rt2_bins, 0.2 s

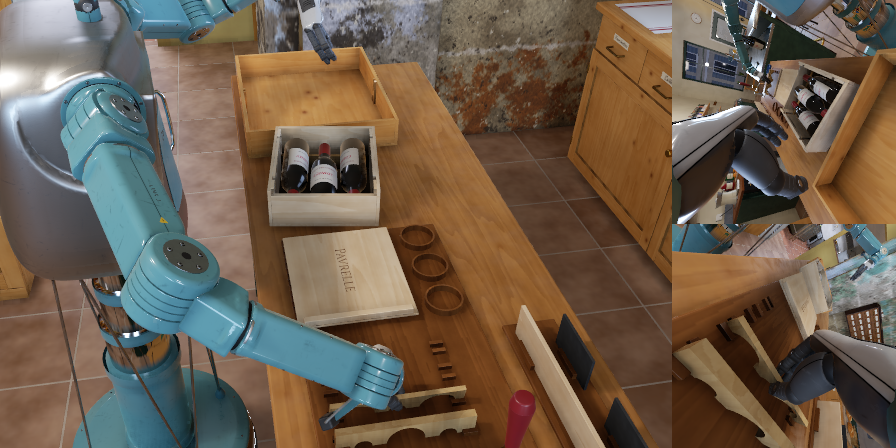R 406 -525 41, 40 -5 -91, 11 99 0, 6, tips 15 33 125, 21 55 126, 4 54 126. L 542 324 242, 45 -13 -88, 28 96 0, 62, tips 15 -8 124, 21 -85 125, 4 -85 125. Base. Camera 118 -1172 924, 23 76 -61, 96 -28 0

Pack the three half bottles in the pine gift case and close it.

0 128 128 128 128 128 128 255 128 138 125 128 123 126 128 126 127 128 128 128 128 128 128 91 128 128 128 128 128 128 128 128 128 128 128 128
